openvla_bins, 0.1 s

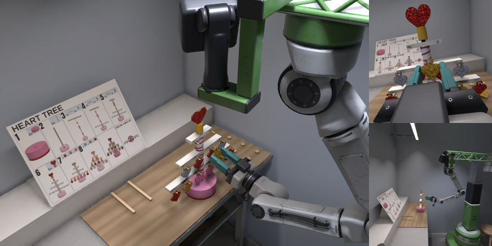R 116 111 1135, -71 -53 46, 70 -44 56, 43. Base. Camera 962, -4 -81 -58

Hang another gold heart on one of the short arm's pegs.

119 126 119 136 123 135 100 128 128 128
